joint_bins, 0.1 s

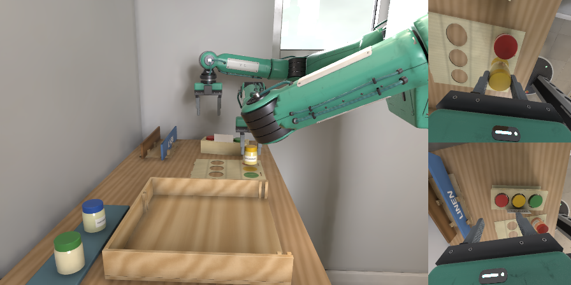R joints 69 38 -61 68 -112 98 100, 724 -352 174, -1 -1 -100, -97 -25 1, 73. L joints 62 -9 -80 72 59 -94 2, 516 -194 72, 0 0 -100, -97 -24 0, 47. Torso joints 741. Base. Camera 353 816 390, 27 -92 -27, -96 -29 1

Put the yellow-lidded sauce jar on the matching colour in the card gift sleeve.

128 128 128 128 128 128 128 169 127 128 126 127 128 130 128 88 128 128 128 128
